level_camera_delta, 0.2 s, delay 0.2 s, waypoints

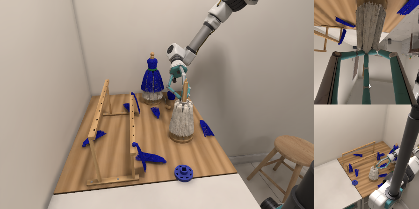R 110 334 663, 5 40 -91, 93 -36 -11, 5, tips 0 -12 198, 10 4 198, -5 2 196. Base. Camera 518, 0 49 87, 100 -1 0

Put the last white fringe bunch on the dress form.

R500504500501500500495t500502499i497496498m500500500 B500500500
